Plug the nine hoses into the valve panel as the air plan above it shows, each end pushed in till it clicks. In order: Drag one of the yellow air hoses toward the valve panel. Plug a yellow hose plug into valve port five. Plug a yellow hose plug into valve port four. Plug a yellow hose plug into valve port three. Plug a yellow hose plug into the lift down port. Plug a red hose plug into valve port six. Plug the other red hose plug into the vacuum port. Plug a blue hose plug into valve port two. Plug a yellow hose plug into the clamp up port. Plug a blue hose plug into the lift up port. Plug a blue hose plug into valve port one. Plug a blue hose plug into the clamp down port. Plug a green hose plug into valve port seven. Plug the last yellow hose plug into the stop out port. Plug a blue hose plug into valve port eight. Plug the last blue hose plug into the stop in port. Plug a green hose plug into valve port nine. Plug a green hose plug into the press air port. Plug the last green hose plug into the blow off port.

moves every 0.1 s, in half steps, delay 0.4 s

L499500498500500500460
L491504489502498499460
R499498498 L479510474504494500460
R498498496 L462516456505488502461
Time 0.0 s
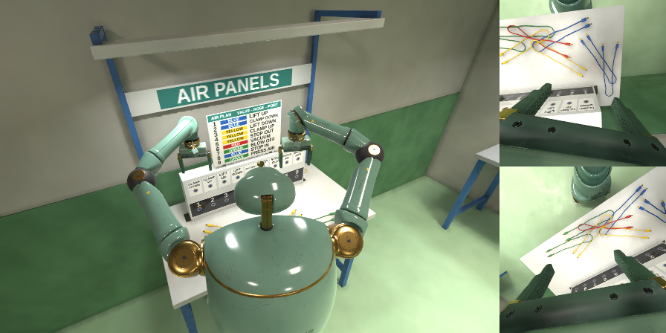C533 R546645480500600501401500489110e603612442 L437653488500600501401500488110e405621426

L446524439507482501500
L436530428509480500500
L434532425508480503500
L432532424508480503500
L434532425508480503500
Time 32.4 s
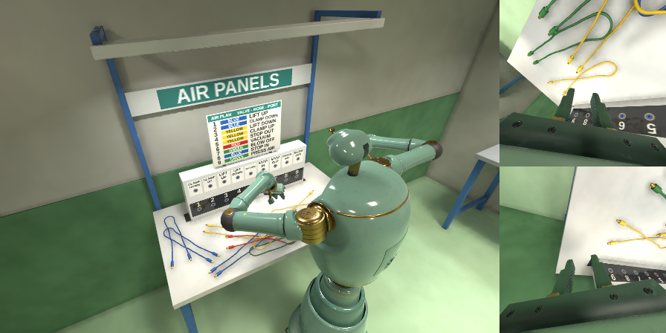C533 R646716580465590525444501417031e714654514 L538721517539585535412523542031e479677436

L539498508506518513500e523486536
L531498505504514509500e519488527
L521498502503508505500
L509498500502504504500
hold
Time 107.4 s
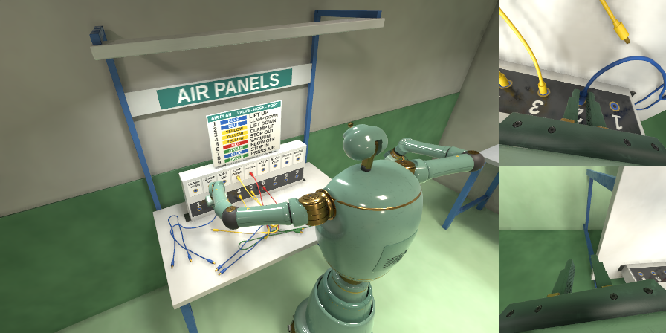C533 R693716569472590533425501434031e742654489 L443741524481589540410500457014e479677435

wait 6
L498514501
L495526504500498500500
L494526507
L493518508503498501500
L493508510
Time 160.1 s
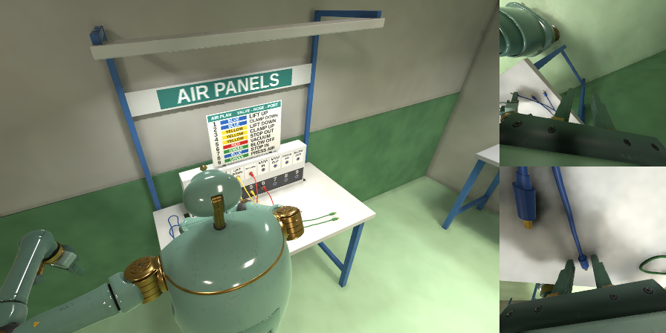C533 R443764449539590479548500588031e491697469 L334699394506598520404500526031e356655316

R500500500500500500469
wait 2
R501500497
R502482499500504500500
R503452501500508500500
R503434501500522500500
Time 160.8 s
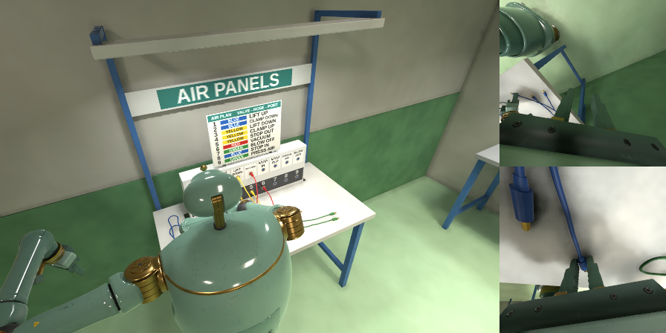C533 R443764449538590479548500588014e491698468 L334699394506598520404500526031e356655316

R504436500499540498500
R506442504499552498500
R506448504499556498500
R505456506499556498500
R501460511499556498500
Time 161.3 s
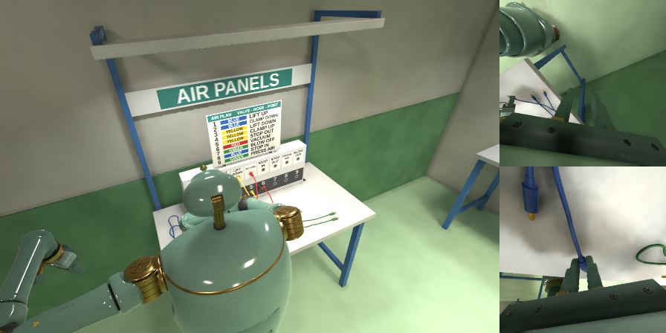C533 R443756449536590476555500583014e493692473 L334699394506598520404500526031e356655316

R499462516497554499500
R496466520497554499500
R496468524499556498500
R495470527500556500500
R491472528500556500500
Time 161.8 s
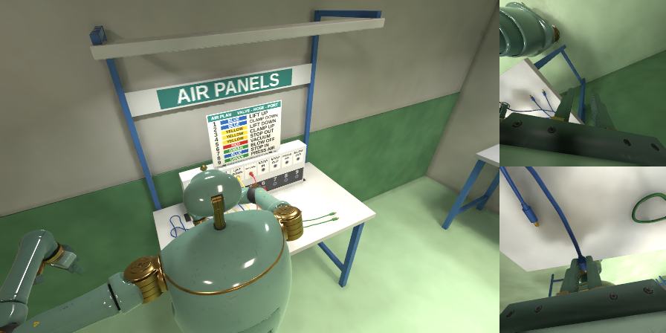C533 R444743451521590462587500549014e504684481 L334699394506598520404500526031e356655316

R490474531500554500500
R489474534500554500500
R490476535500554500500
R490476535500554500500
R488474536499556498500
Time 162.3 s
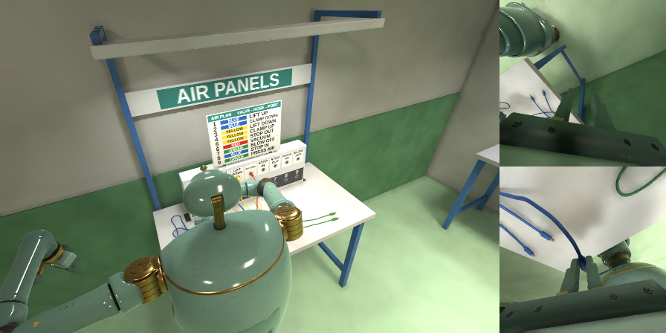C533 R442733458496590456600500492014e516679486 L334699394506598520404500526031e356655316

R487476534499556498500
R488476536500554500500
R488476536500556500500
R490476535500556500500
R490476535502556499500
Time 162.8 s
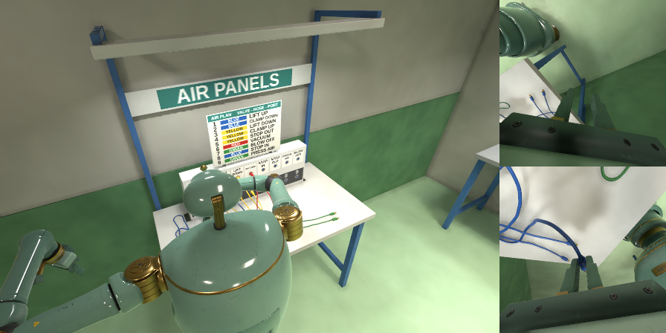C533 R439726468474589463581500442014e525675488 L334699394506598520404500526031e356655316

R490476535502556499500
R488474536502556499500
R488476536500554500500
R491478537500556500500
R491476537502556499500
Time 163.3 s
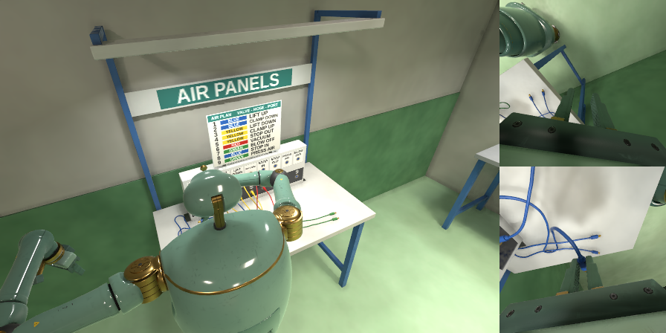C533 R436720478458589482540500408014e531669489 L334699394506598520404500526031e356655316

R488476536502556499500
R488478536502556499500
R491478537502556499500
R492480539500556500500
R492484539500556500500
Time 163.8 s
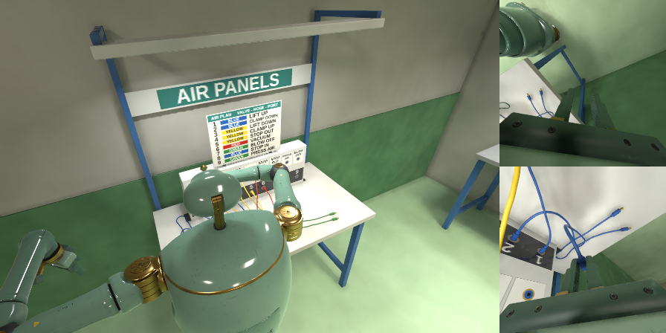C533 R433713489455589506488500401014e529661490 L334699394506598520404500526031e356655316

R490484540502556499500
R491488542502556499500
R490494544502556499500
R486498546502544499500
R482498548500528500500
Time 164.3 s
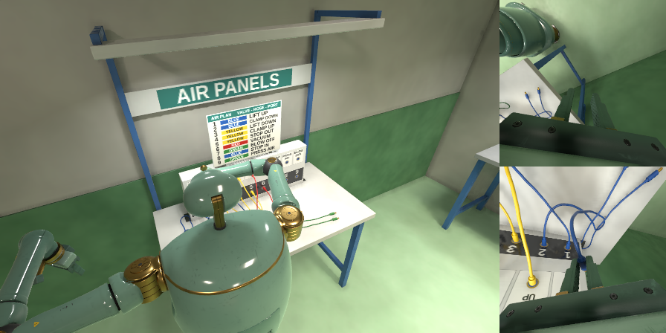C533 R430708498462589526443500418014e521652489 L334699394506598520404500526031e356655316

R485498535500514500500
R494500516
hold
hold
hold
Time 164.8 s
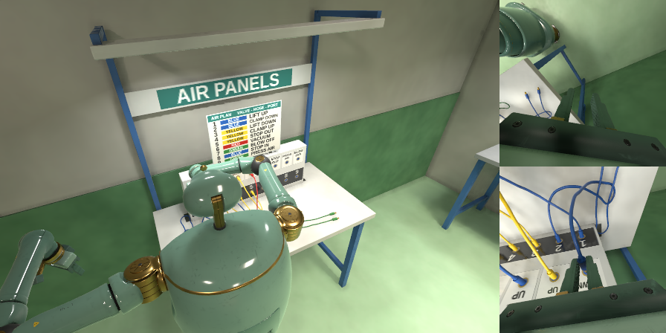C533 R426706512480589541411500455014e509648486 L334699394506598520404500526031e356655316

hold
hold
hold
hold
hold
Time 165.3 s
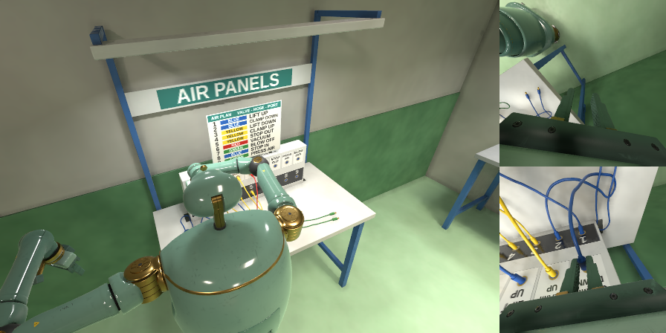C533 R425706514480589542410501457014e507649485 L334699394506598520404500526031e356655316

hold
hold
hold
hold
hold
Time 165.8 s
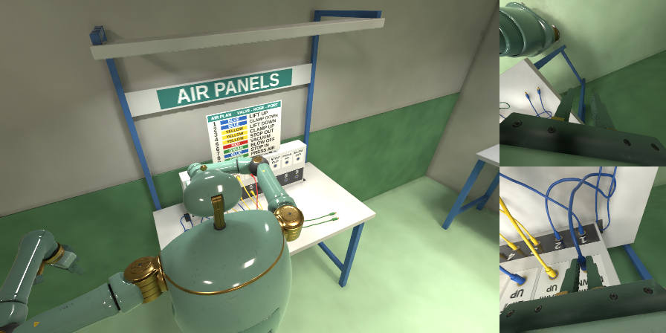C533 R425706514480589542410501457014e507649485 L334699394506598520404500526031e356655316

hold
hold
R494510507
R491522513503502501500
R490522516
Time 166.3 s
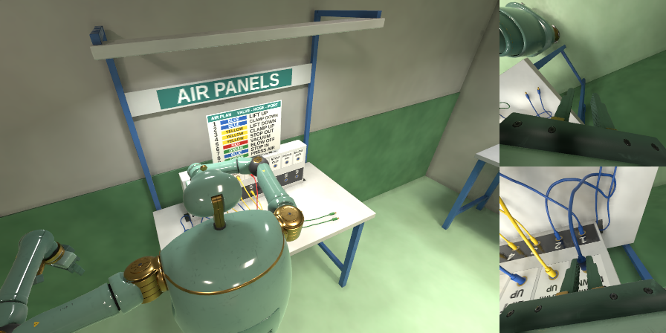C533 R425706514480589542410501457014e507649485 L334699394506598520404500526031e356655316

R491512515
R495506513
R496500511501500502500
R494498511
R493498514
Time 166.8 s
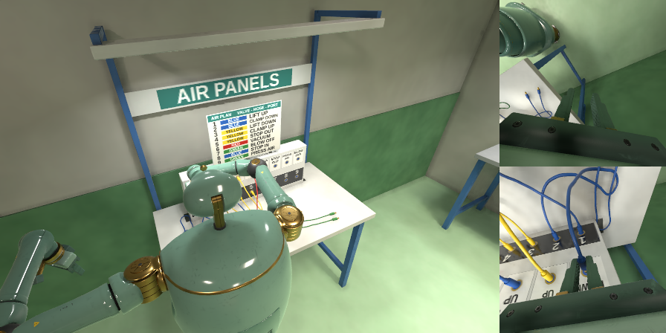C533 R423710517481588543409501458014e505652485 L334699394506598520404500526031e356655316

R491500515
R490496518
R490496518
R490498520
hold
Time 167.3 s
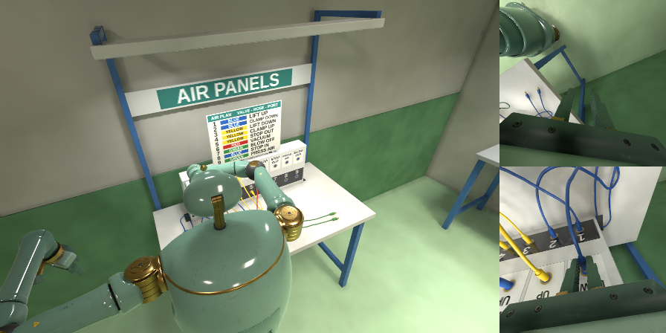C533 R422711520480588543410500457014e503654484 L334699394506598520404500526031e356655316

R495498513
hold
hold
R498498505
R503498497
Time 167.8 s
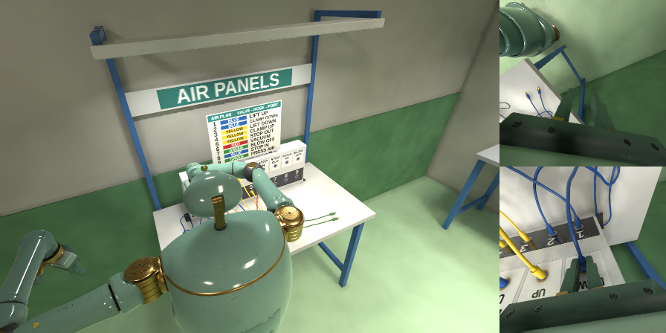C533 R420711523481589542409501458014e500655483 L334699394506598520404500526031e356655316

R502498495
hold
hold
R502496495500500500517
hold
hold
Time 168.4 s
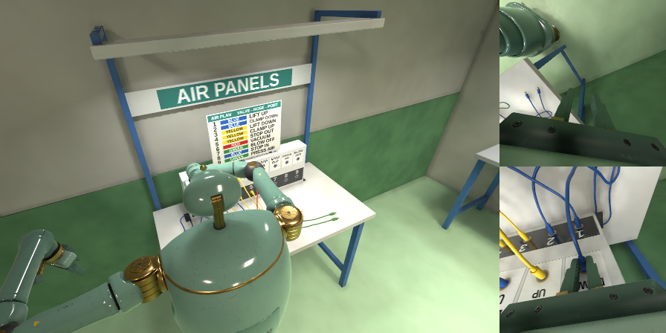C533 R420711523480588543409500458014e502655484 L334699395506598520404501526031e356655316

hold
R504486494500498500500
R512460479
R525448464500486500500
R539456456500464500500
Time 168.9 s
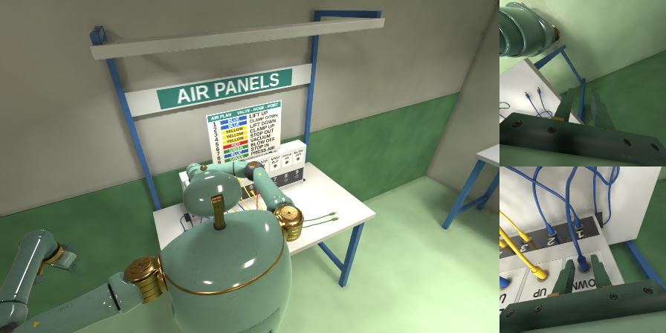C533 R421711522480588543409500458031e502654484 L334699394506598520404500526031e356655316

R545472455498450501500
R547486459497446499500e582500515
R545492459497444499500
R542494458498442501500
R543496460498442501500
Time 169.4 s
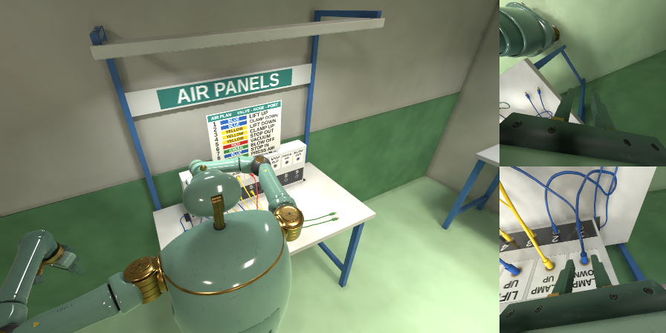C533 R426702515474588541416500445031e512649486 L334699394506598520404501526031e356655316

R545498464497444499500
R547502467499444498500
R548504469500444500500
R548506471498442501500
R550508475497442499500
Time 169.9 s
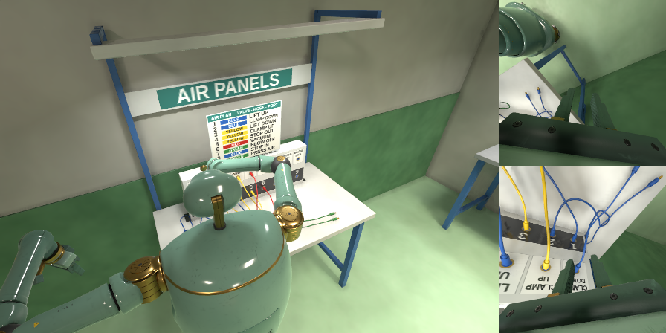C533 R438699504457588521456500410031e533652489 L334699394506598520404501526031e356655316

R552512478497444499500
R551514481498444501500
R552516485500442500500
R553518486500442500500
R554520488500444500500
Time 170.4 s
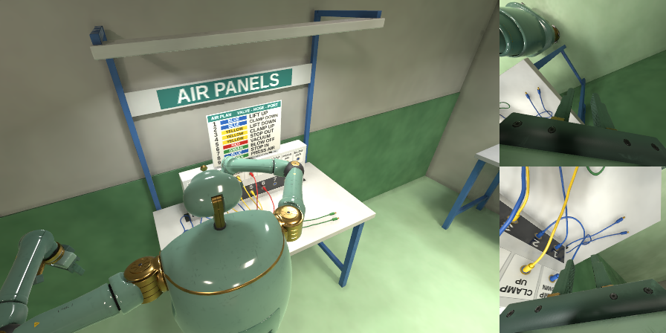C533 R451701496453588497508501400031e547659488 L334699394506598520404500526031e356655316

R555522490500444500500
R553520491500444500500
R553520491499444498500
R555522490499444498500
R556522492500444500500
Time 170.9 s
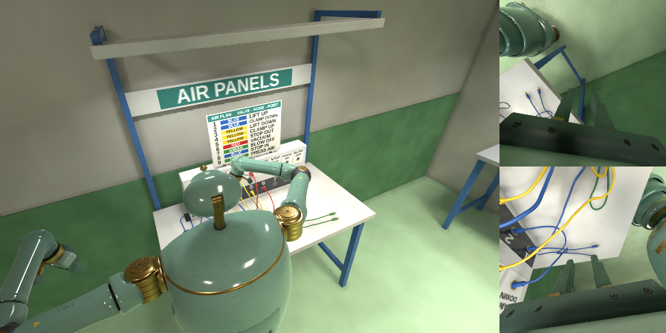C533 R465706491462589474558501418031e555665485 L334699394506598520404500526031e356655316

R556522492500444500500e505500497
R555522490500444500500
R553522491500444500500
R553522491502446499500
R554522493502446499500
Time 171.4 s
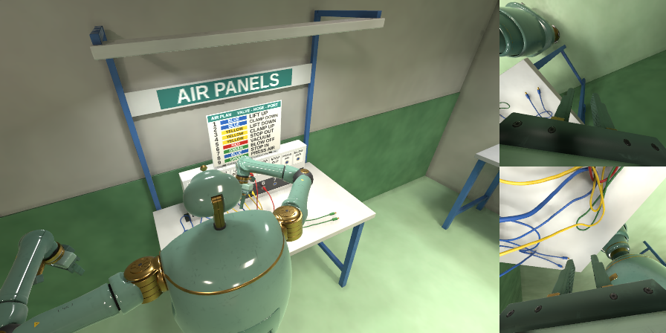C533 R479711489479589460589500455031e557668484 L334699394506598520404500526031e356655316

R556522492500444500500
R553522491500444500500
R553520491502446499500
R554520493502446499500
R553522491500446500500
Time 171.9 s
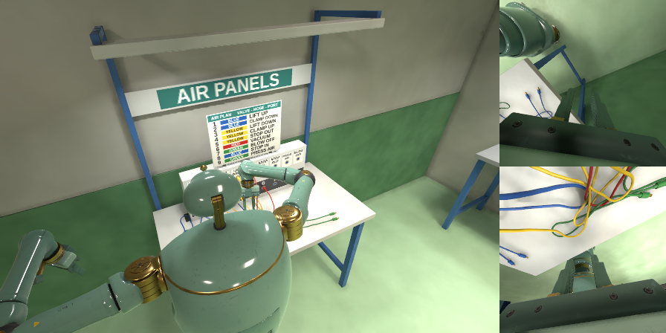C533 R495718486505589456599501512031e559669483 L334699394506598520404500526031e356655316

R553522491500446500500e524498489
R554520493502446499500e525490488
R553520491500446500500e528496485
R553520491500446500500
R548518493500452500500
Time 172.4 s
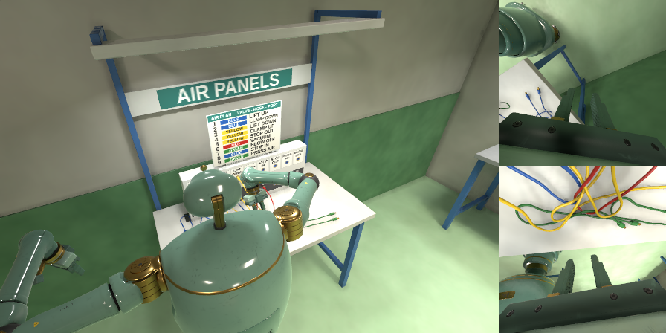C533 R510724483527590465579500561031e564672481 L334699394506598520404500526031e356655316

R535514495500462500500
R526510495500472500500
R520508495500480500500
R513504499501488502500
R506502499
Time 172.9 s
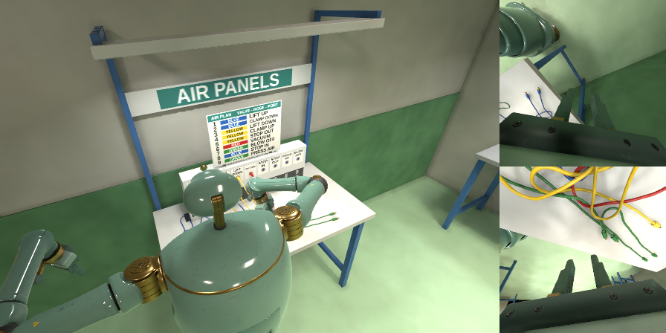C533 R524730481540590482542500591031e572672476 L334699394506598520404500526031e356654316

hold
hold
B500499500
B501491501
B504477501
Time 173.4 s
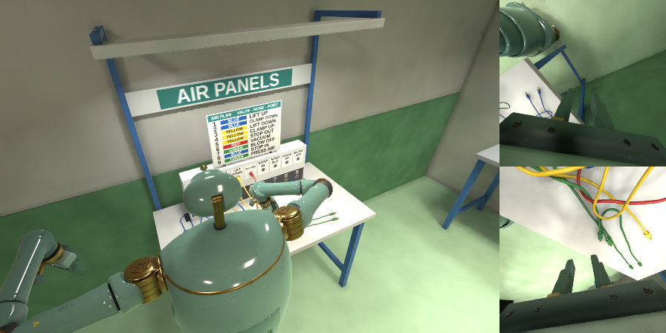C533 R529732480542590491522500598031e577674473 L334699394506598520404500526031e356654316

B506466502
B506461502
B505464502
B503476502
hold
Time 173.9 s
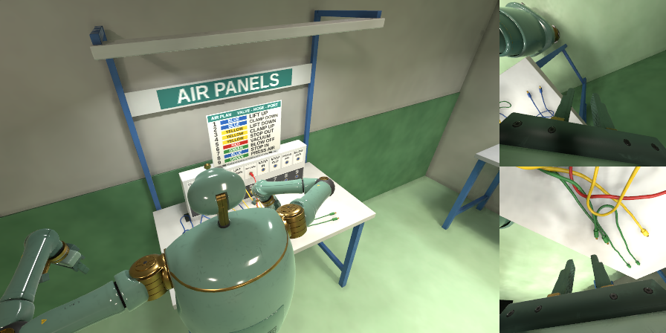C533 R532732483543590491522499598031e581674476 L337699396506598520403501526031e361654318

hold
hold
hold
hold
hold
